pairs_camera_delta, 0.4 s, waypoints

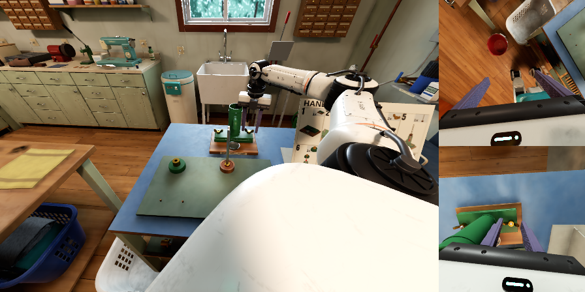R 144 -81 744, -1 76 65, 96 18 -20, 51. L -310 197 87, 0 76 65, 57 -53 62, 128. Base. Head -55 40. Camera 494, 0 -76 -65

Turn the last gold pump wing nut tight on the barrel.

R: position x=+10 y=-16 z=-4 rotation rx=+0.1 ry=+0.2 rz=+0.1 | L: position x=+0 y=+0 z=+0 | base forward=+0 left=+0 turn_left=+0.0
